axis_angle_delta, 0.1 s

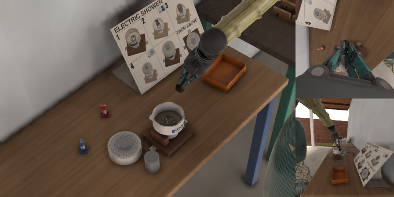R 609 -17 203, 38 14 -92, -92 -9 -39, 11. Camera -161 826 1388, 51 -43 -75, -69 -72 -5

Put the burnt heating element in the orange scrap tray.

position: 0.9 -5.5 0.0; rotation: -0.53 -0.79 0.31 4.7; gripper: 0.0
